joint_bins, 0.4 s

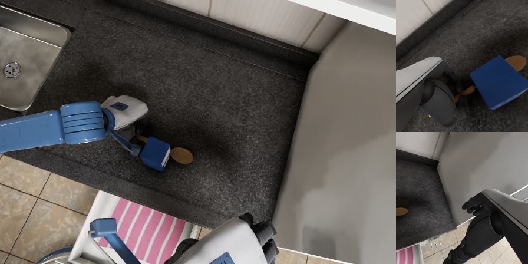R joints 93 17 -80 108 -122 98 -95, 684 91 302, 0 0 -100, 100 0 0, 136, tips 21 -15 175, 30 148 177, 6 149 178, -18 150 173, -40 147 146. L joints 12 41 -7 117 26 -100 60, 636 430 15, -9 -19 -98, -76 -63 20, 1, tips 24 -51 154, 26 -83 156, 9 -64 89, -14 -61 80, -31 -59 72. Torso joints 489. Camera 643 148 854, 19 25 -95, 90 -44 7

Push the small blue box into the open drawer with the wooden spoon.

128 128 128 128 128 128 128 255 128 128 128 128 128 128 128 128 128 128 128 128 128 128 128 117 123 134 143 118 110 154 0 128 128 128 128 128 128 128 128 128 128 128 128 128 128 128 128
